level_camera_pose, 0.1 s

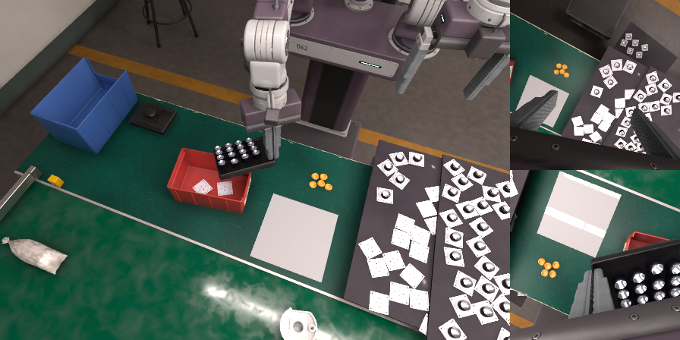R 43 587 386, 8 98 -16, -96 3 -26, 2. L 326 405 405, 0 100 0, 99 1 -11, 110. Camera 766, 1 87 50, 100 -1 0
R511647347508598484404503474002 L582601351500600500599501489110

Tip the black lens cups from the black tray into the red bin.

R507646344507597476401504487000 L581601351
